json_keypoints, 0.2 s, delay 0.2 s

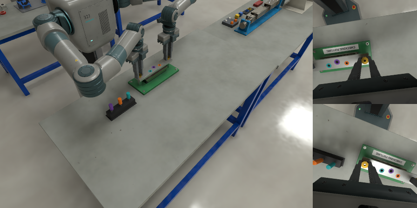R 417 -11 91, 0 0 -100, -9 100 0, 25. L 443 218 90, 0 0 -100, 11 99 0, 25. Base. Camera 1040 -630 843, -41 51 -75, 78 63 0
{"right": {"points": [416.5, -10.7, 210.6, 418.6, -33.1, 90.6, 414.7, 11.9, 90.6]}, "left": {"points": [442.8, 218.3, 210.3, 445.4, 240.6, 90.2, 440.4, 195.7, 90.3]}, "base": [0.0, 0.0, 0.000]}

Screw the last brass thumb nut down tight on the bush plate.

{"right": {"points": [417.4, -12.0, 209.8, 402.7, -23.6, 89.8, 432.1, -0.7, 89.7]}, "left": {"points": [444.2, 217.8, 210.3, 460.4, 226.0, 90.2, 427.1, 209.3, 90.3]}, "base": [0.1, 0.0, 0.000]}
